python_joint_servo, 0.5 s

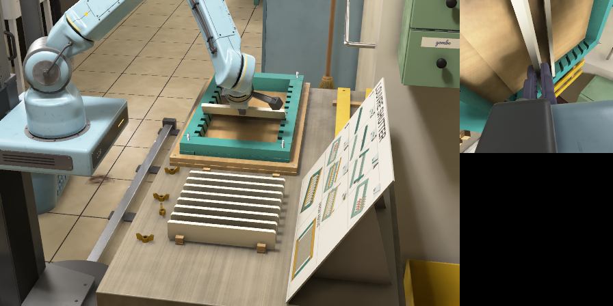R joints -17 44 -39 109 41 90 92, 540 28 88, 0 64 -77, 0 77 64, 7. Torso joints 513. Base. Camera 752 -1459 773, -14 87 -47, 99 16 0
arm.servo_j([-0.289, 0.768, -0.689, 1.899, 0.723, 1.564, 1.611])
arm.gripper.move(0.007)
torso.move(0.513)
base.move(0.000, 0.000, 0.000)

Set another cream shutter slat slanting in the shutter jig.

arm.servo_j([-0.305, 0.795, -0.679, 1.906, 0.768, 1.540, 1.606])
arm.gripper.move(0.000)
